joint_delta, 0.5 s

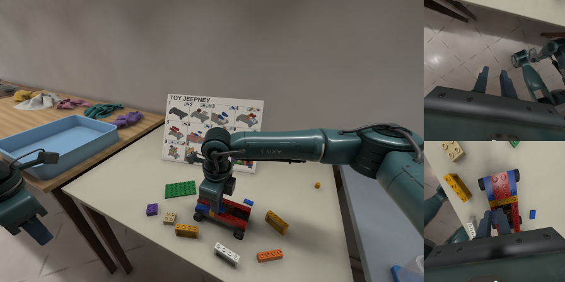R joints 89 23 -95 101 -92 86 17, 427 -47 81, 0 -2 -100, 87 -49 1, 15. L joints 113 80 -107 127 97 -92 14, 340 326 149, 0 0 -100, -53 -85 0, 26. Torso joints 293. Base. Camera 118 -7 493, 84 -7 -53, -8 -100 0

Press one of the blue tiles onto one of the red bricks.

R488505496498493487494486
